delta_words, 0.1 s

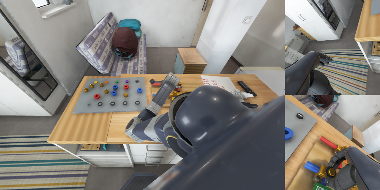R 149 578 550, 0 100 0, 9 0 100, 25, tips 15 26 124, 24 66 125, 6 67 125, -10 42 58, -22 41 53. L -508 486 -36, 0 100 0, 71 0 -71, 96, tips 15 12 123, 21 -106 124, 4 -106 125, -13 -107 122, -28 -104 102. Base. Head -45 48. Camera 1551, 0 74 67, 100 0 0

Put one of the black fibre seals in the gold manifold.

R down 1 open 2t500498500i500502500m500502500r500501500l500500500 L right 0 tipaway 0 B500500500
